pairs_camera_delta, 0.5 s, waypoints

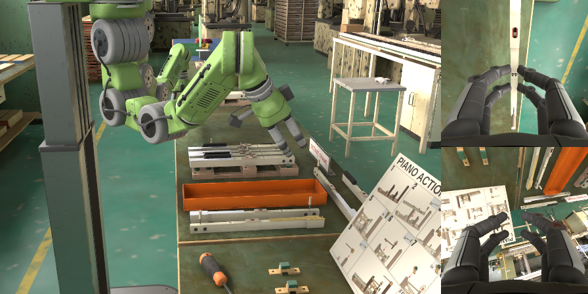R 157 -10 985, 50 67 55, -17 -55 82, 22, tips 18 -19 146, 18 19 146, -18 19 146, -18 -19 146. L -173 -165 2021, 0 94 35, -99 4 -11, 6, tips 18 10 146, 18 -12 146, -18 -11 146, -18 11 145. Base. Camera 634, 0 -94 -34

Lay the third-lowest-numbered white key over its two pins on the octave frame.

R: position x=+0 y=+0 z=+0 grip=-1 thumb thumb_x=+0 thumb_y=+0 thumb_z=+0 index index_x=+0 index_y=+0 index_z=+0 middle middle_x=+0 middle_y=+0 middle_z=+0 ring ring_x=+0 ring_y=+0 ring_z=+0 | L: position x=+0 y=-18 z=-6 rotation rx=-0.4 ry=+0.0 rz=+0.1 grip=-6 thumb thumb_x=+0 thumb_y=-26 thumb_z=-16 index index_x=+0 index_y=+36 index_z=-24 middle middle_x=+0 middle_y=+37 middle_z=-24 ring ring_x=+0 ring_y=-36 ring_z=-23 | base forward=+0 left=+0 turn_left=+0.0
